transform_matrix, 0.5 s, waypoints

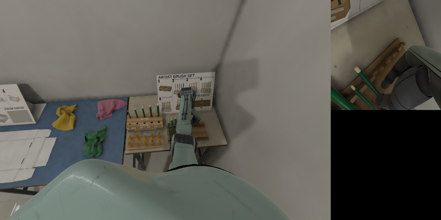R 550 238 817, -58 -1 -82, 64 -63 -44, 5, tips 20 39 149, 21 74 151, 8 52 89, -13 48 80. Base. Head 40 54. Camera 87 47 1677, 45 37 -81, 64 -77 0
matrix: 0.511 0.635 -0.579 0.550 0.774 -0.633 -0.011 0.238 -0.373 -0.442 -0.815 0.817; gripper: 0.005; thumb: 0.020 0.039 0.149; index: 0.021 0.074 0.151; middle: 0.008 0.052 0.089; ring: -0.013 0.048 0.080
base: 0.000 0.000 0.000
head: 0.692 0.951

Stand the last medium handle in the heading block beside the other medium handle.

matrix: 0.513 0.638 -0.574 0.543 0.772 -0.635 -0.016 0.236 -0.375 -0.436 -0.818 0.791
head: 0.690 0.951
